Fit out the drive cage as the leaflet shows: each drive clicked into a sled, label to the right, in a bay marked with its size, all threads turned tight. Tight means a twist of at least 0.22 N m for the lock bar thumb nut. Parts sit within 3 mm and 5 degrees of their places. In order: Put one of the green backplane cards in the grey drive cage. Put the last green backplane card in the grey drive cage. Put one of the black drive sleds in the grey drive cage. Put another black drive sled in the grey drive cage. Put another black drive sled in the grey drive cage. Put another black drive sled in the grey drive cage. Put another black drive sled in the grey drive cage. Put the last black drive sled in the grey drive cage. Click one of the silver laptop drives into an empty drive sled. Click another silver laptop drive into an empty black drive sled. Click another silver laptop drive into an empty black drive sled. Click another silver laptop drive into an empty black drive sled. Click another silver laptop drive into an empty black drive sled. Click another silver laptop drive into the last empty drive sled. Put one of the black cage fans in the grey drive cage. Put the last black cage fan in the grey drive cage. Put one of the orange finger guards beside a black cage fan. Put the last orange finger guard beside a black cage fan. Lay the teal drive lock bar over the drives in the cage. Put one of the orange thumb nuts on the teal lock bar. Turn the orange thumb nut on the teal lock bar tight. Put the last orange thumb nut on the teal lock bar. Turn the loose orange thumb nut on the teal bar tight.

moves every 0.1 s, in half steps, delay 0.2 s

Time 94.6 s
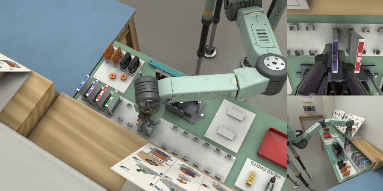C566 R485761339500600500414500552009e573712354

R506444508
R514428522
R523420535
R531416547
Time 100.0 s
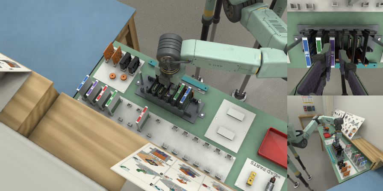C566 R500752367500600500415500552014e591705359

R390500489
R387502489
R388502490
R390502489
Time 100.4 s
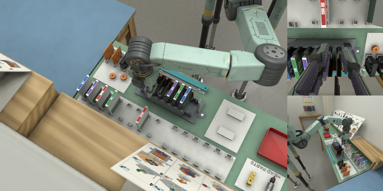C566 R478751365501600501415500552024e570703357

R392504490
R404508489
R433518494
R469526497
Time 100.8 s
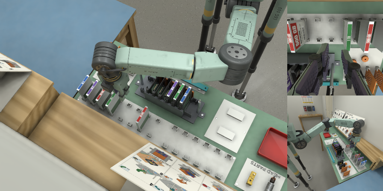C566 R455751362501600501415500552024e546705360

R489520498
hold
hold
hold
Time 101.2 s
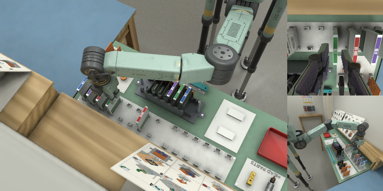C566 R448755361500600501415500552024e537708362

R500510500e504496499
R500522500
R500528500
R500526500
